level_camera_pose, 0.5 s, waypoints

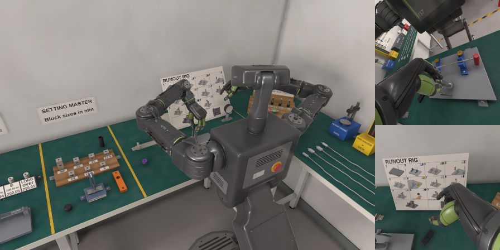R 216 681 1280, -63 76 -15, -24 0 97, 33, tips 15 14 124, 15 80 126, 6 43 74, -10 40 66, -21 39 59. L 62 772 1089, 1 100 0, -78 1 62, 9, tips 15 -34 125, 25 -58 126, 6 -57 125, -10 -43 56, -22 -42 51. Base. Camera 882, 1 57 82, 100 -2 0
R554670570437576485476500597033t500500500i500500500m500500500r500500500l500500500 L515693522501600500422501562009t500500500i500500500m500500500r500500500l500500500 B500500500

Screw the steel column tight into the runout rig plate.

L515693522500600500404500473024t501506500i499492499m500492501r500502507l500501504
